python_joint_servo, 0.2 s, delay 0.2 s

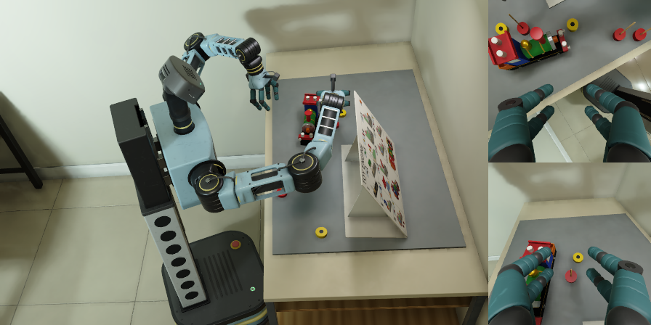R joints 97 19 -94 76 -71 35 -105, 611 101 957, 36 75 -56, 90 -43 0, 51, tips 19 -34 131, 19 34 131, -19 34 131, -19 -34 131. L joints 98 64 -71 128 -75 94 -73, 382 171 968, 16 -20 -97, -77 -64 0, 46, tips 19 32 131, 19 -31 131, -19 -32 131, -19 32 131. Torso joints 558. Base. Camera -7 -1252 2213, 12 68 -72, 94 -31 -13
right.servo_j([1.695, 0.337, -1.638, 1.318, -1.242, 0.617, -1.829])
right.gripper.move(0.051)
right.move_thumb(0.019, -0.034, 0.131)
right.move_index(0.019, 0.034, 0.131)
right.move_middle(-0.019, 0.034, 0.131)
right.move_ring(-0.019, -0.034, 0.131)
left.servo_j([1.714, 1.111, -1.231, 2.236, -1.301, 1.642, -1.266])
left.gripper.move(0.046)
left.move_thumb(0.019, 0.032, 0.131)
left.move_index(0.019, -0.031, 0.131)
left.move_middle(-0.019, -0.032, 0.131)
left.move_ring(-0.019, 0.032, 0.131)
torso.move(0.558)
base.move(0.000, 0.000, 0.000)

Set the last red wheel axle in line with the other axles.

right.servo_j([1.549, 0.145, -1.644, 1.044, -1.231, 0.641, -1.991])
right.gripper.move(0.052)
left.servo_j([1.714, 1.112, -1.230, 2.237, -1.299, 1.641, -1.267])
left.gripper.move(0.047)
left.move_middle(-0.019, -0.031, 0.131)
left.move_ring(-0.019, 0.031, 0.131)
